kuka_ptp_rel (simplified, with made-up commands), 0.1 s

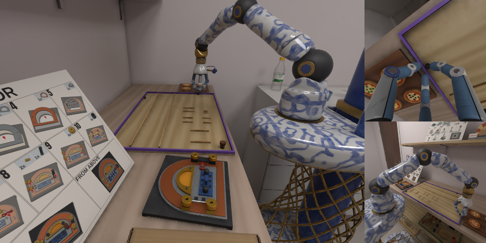R joints 45 51 -13 71 11 59 -89, 409 -460 44, -1 0 -100, 87 50 -1, 24, tips 0 -20 147, 18 10 146, -17 10 147. Torso joints 550. Base. Camera 451 669 348, 5 -90 -42, -100 -6 1

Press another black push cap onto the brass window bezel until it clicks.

PTP_REL {A1 -0.32, A2 -0.20, A3 0.07, A4 0.51, A5 -0.05, A6 -0.27, A7 0.05}
GRIP(23.3)
